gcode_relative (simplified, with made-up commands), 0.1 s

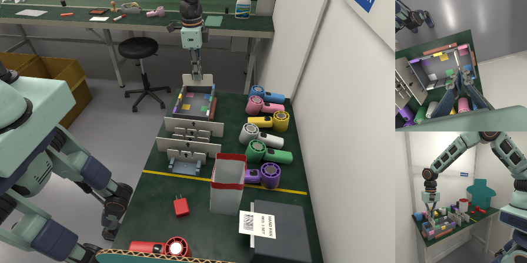R 414 436 914, 7 0 -100, -1 100 0, 2. Base. Camera 555 -301 1362, -14 70 -71, 98 18 -1

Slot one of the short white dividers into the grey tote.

G91 G1 X0.5 Y0.2 Z-3.6 A0.0 B0.0 C0.0 S0.1
